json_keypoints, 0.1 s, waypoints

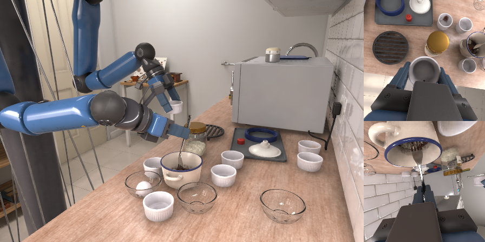R 549 23 148, 45 77 -46, -87 50 -1, 9. L 403 240 156, 51 0 -86, 0 -100 1, 71. Base. Camera 835 -554 391, -43 85 -31, 90 44 -2
{"right": {"points": [495.4, -69.3, 202.8, 561.7, 15.8, 148.3, 536.6, 30.3, 148.1]}, "left": {"points": [342.0, 240.8, 259.5, 403.0, 194.8, 156.3, 402.6, 285.7, 155.7]}, "base": [0.0, 0.0, 0.000]}

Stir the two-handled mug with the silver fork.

{"right": {"points": [532.2, -59.0, 202.3, 594.9, 28.3, 148.0, 577.1, 38.5, 147.8]}, "left": {"points": [342.8, 237.1, 260.2, 403.9, 196.5, 156.9, 403.5, 277.5, 156.6]}, "base": [-1.5, -0.1, 0.000]}
